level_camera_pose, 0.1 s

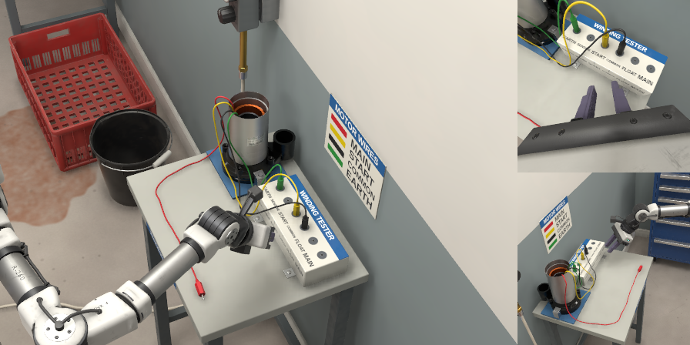R 41 1435 1131, 40 75 52, 89 -18 -43, 28. Camera 1547, 2 74 67, 100 -2 0
R510859533540575552589482457028

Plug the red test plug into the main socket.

R505859531534584543592479467028
